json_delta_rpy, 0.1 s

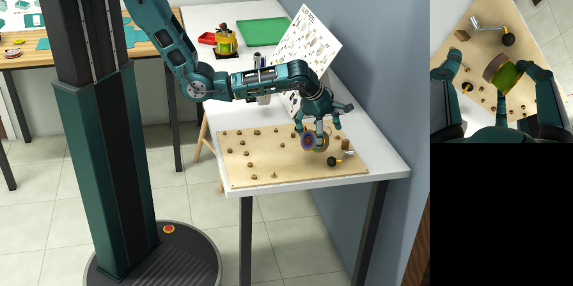R 480 287 90, 4 6 -100, -44 -89 -8, 94, tips 0 -84 153, 35 20 158, -35 20 158. Base. Camera 910 -818 883, -48 66 -57, 82 57 -3

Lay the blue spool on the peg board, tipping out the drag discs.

{"arm": {"position": {"x": 0.0, "y": -0.9, "z": -3.4}, "rotation": {"roll": 3.2, "pitch": -1.3, "yaw": -0.5}, "grip": 0.53}}
